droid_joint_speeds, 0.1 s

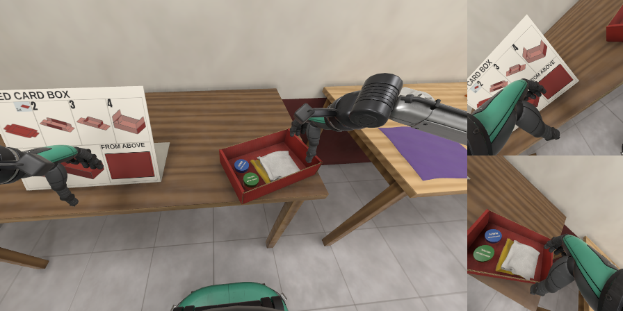R joints 70 75 -65 131 55 -71 54, 459 -227 967, 0 -1 -100, 100 7 0, 85, tips 15 -3 124, 21 96 126, 4 96 125, -12 97 121, -27 95 107. L joints 58 105 -61 138 65 -48 43, 391 321 950, -1 0 -100, -100 8 1, 85, tips 14 4 124, 21 -96 126, 4 -97 126, -12 -97 122, -28 -96 107. Torso joints 256. Base. Head -5 42. Camera 131 -7 1307, 66 -6 -75, -9 -100 1

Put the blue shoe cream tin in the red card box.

[-0.05, 0.75, 0.15, 0.09, 0.59, 0.47, -0.65, 0.11, 0.000, 0.000, 0.000, 0.000, 0.000, 0.000, 0.000, 0.000, 0.000, 0.000, 0.000, 0.000, 0.000, 0.000, 0.000, 0.00, 0.00, 0.00, -0.01, 0.00, 0.00, -0.01, 0.11, 0.000, 0.000, 0.000, 0.000, 0.000, 0.000, 0.000, 0.000, 0.000, 0.000, 0.000, 0.000, 0.000, 0.000, 0.000, 0.000, 0.000, 0.000, 0.00, 0.00, 0.00]
